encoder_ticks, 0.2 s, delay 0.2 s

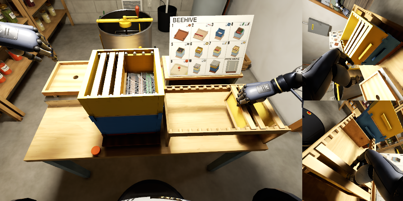R joints 81 76 -104 81 133 -62 -107, 475 -432 171, 17 0 -98, 0 100 0, 9, tips 15 29 125, 15 63 127, 6 44 74, -10 40 66, -22 39 60. L joints 46 52 -8 98 92 -98 -68, 527 335 402, 43 0 -90, -2 100 0, 22, tips 15 -21 124, 15 -73 126, 6 -44 74, -10 -40 66, -22 -39 59. Torso joints 702. Base. Camera 123 -2 704, 59 -2 -81, -4 -100 0
2973,2911,867,2967,3563,1347,833,9,15,29,125,15,63,127,6,44,74,-10,40,66,-22,39,60,2574,2642,1959,3166,3094,930,1272,22,15,-21,124,15,-73,126,6,-44,74,-10,-40,66,-22,-39,59,702,0,0,2048

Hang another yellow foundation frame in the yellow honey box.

2973,2911,868,2968,3562,1348,834,0,17,51,117,19,41,118,6,44,70,-10,40,62,-21,39,57,2574,2642,1959,3166,3094,930,1272,22,15,-21,124,15,-73,126,6,-44,74,-10,-40,66,-22,-39,59,702,0,0,2048
